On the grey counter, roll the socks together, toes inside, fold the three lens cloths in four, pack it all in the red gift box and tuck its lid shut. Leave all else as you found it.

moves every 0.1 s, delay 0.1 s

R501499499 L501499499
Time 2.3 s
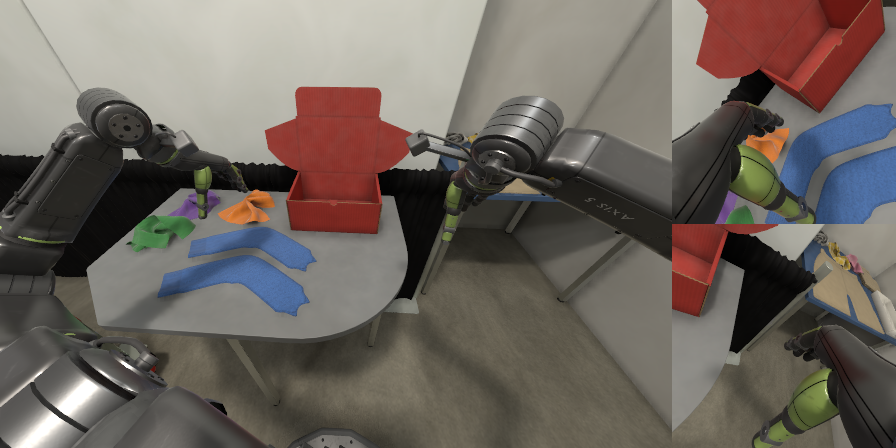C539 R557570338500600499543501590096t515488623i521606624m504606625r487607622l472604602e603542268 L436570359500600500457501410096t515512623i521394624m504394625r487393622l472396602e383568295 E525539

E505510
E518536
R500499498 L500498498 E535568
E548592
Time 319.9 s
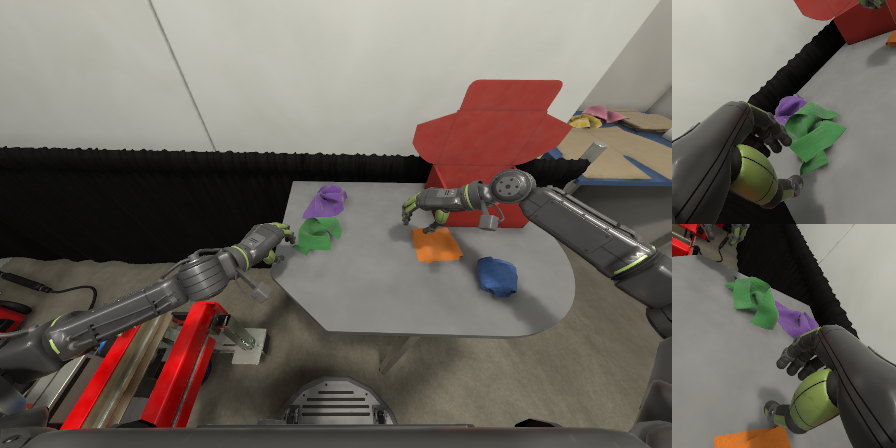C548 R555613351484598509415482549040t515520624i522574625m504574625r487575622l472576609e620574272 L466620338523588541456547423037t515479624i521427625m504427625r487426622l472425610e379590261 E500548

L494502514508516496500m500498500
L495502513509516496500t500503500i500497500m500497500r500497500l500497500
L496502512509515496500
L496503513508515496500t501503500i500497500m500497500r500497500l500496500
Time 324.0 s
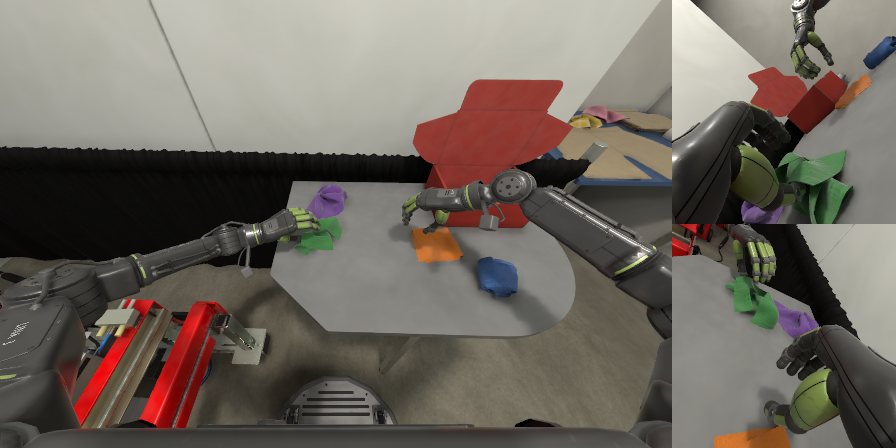C548 R555613351484598509415482549040t515520624i522574625m504574625r487575622l472576609e620574272 L480629360567563539434575493048t515485624i521422625m504422625r487421622l472419610e392585287 E500548

hold
L499500498t500497500i500502500m500501500r500506500l501506500
L498500498t501490499i500505499m500503499
L498500498t500495500i500505500m500505500r500504500l500503499
L498500499t500494500m500502500r500504500l500503500
L498500499t500499500i500503500m500504500
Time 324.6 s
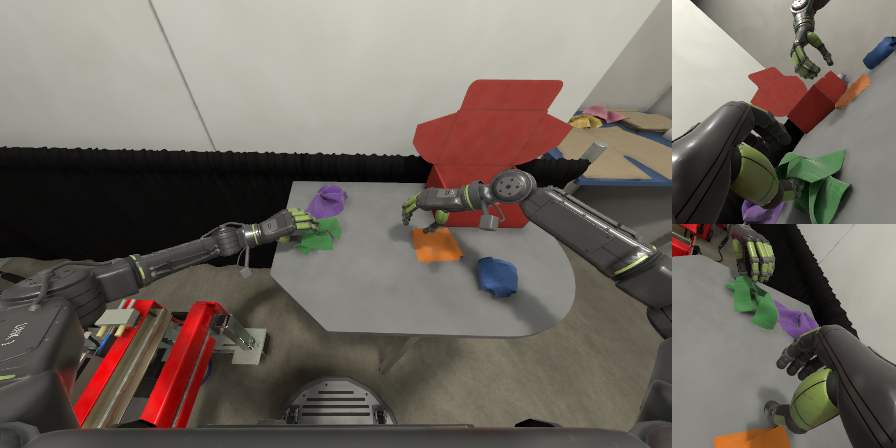C548 R555613351484598509415482549040t515520624i522574625m504574625r487575622l472576609e620574272 L479629360567563539434575493038t515478624i521426625m504424625r487426622l473425609e392585286 E500548

L498500498i500501500m500501500r500505500l500505500
L497500498t501491498i500506499m500504499l500504500
Lt500497500i500504500m500505500r500505500l500504500
L498500499i500504500l500504500
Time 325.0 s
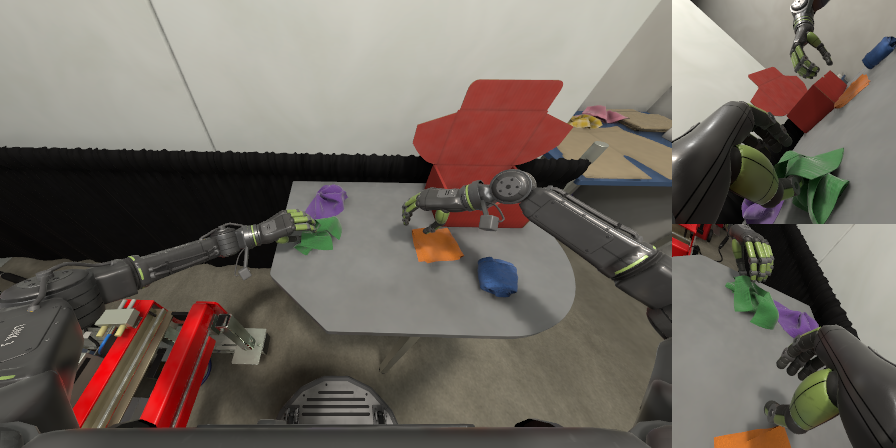C548 R555613351484598509415482549040t515520624i522574625m504574625r487575622l472576609e620574272 L478630359567563539434575493033t516476624i521429625m504427625r487431622l472429609e391585286 E500548

L498500498t499500501i500503500m500504500r500505500l500505500
L498500498t499498500i500504500m500504500
L498500498500500499500t500497500m500504500r500505500l500505500
L497500499t500497500i500503500m500504500l500504500
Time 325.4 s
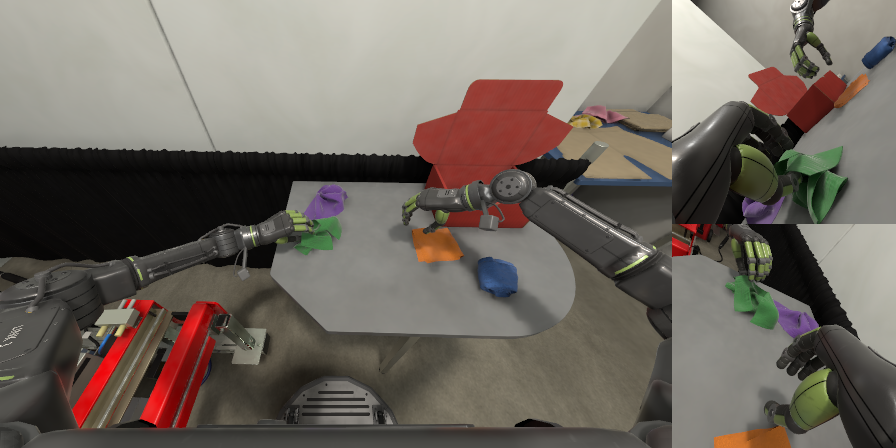C548 R555613351484598509415482549040t515520624i522574625m504574625r487575622l472576609e620574272 L478630359567563539434575493023t515472624i521435625m504434625r487436622l472434609e391585285 E500548

L497500499t500492500i500504500m500504500r500505500l500506500
L498500498t500497500m500504500
L498500498t500497500i500504500m500504500r500506500l500506500
Lt500497500i500504500m500504500r500506500l500506500
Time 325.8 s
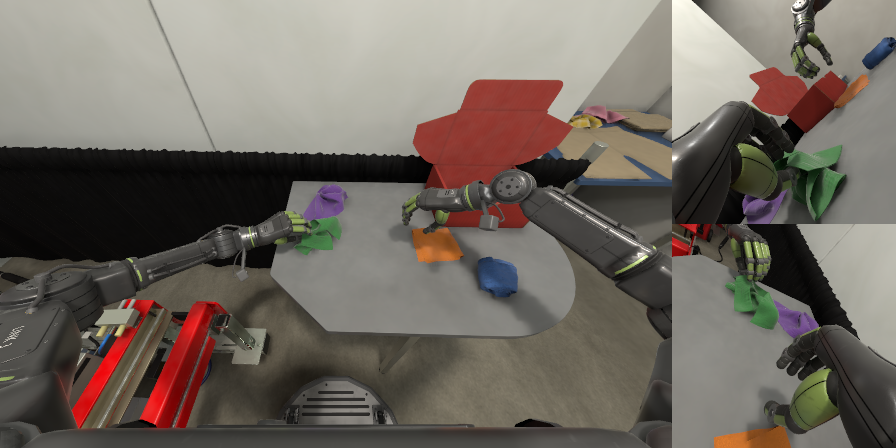C548 R555613351484598509415482549040t515520624i522574625m504574625r487575622l472576609e620574272 L477631359568562539435575493013t515467624i521439625m504439625r487442622l472440609e391585285 E500548

L498500499i500504500m500504500r500506500l500506500
Lt500496500i500504500m500504500r500506500l501506500
L499499499t500496500i500504500m500504500r500506500l501506500
Lt500496500i500504500m500504500r500505499
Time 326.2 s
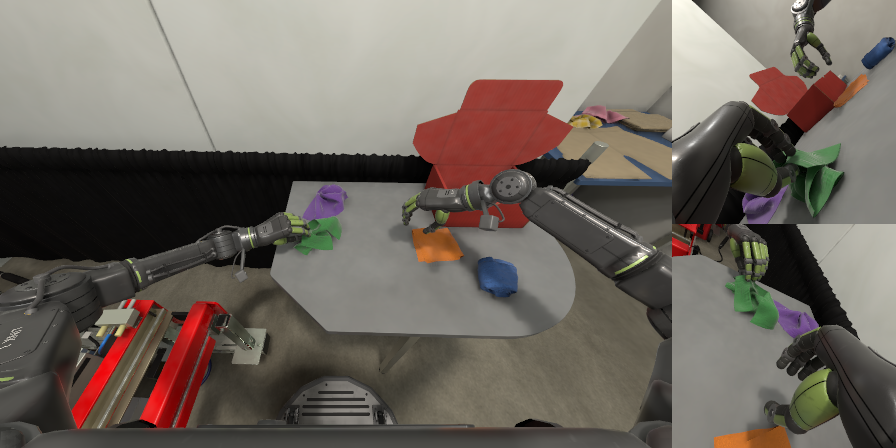C548 R555613351484598509415482549040t515520624i522574625m504574625r487575622l472576609e620574272 L476631359568562539435575493005t515463624i521443625m504443625r487449622l472448610e391585285 E500548

Lt500496500i500504500m500505500
Lt500496500i500505500m500505500
Lt500495500i500505500m500505500
Lt500494500i500506499m500506500
